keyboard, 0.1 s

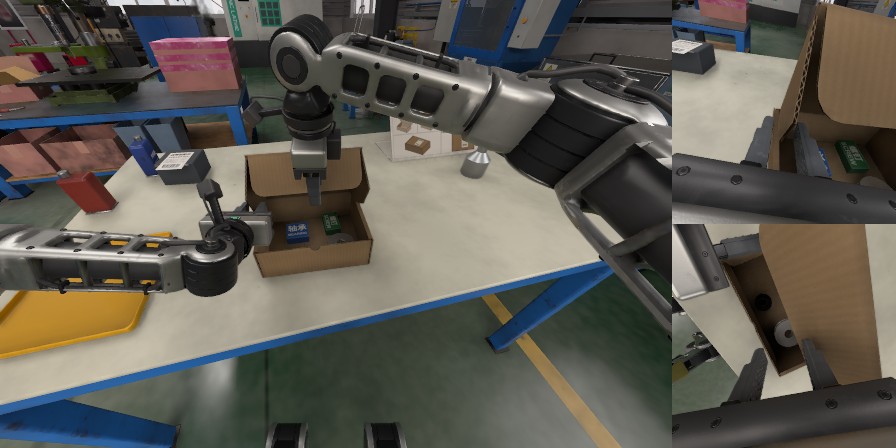R -38 238 352, -1 98 18, -1 -18 98, 42. L -178 305 379, -6 29 96, 100 5 5, 25. Base. Head 0 43. Camera 450, 0 68 73, 100 0 0

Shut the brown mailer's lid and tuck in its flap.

L> x25
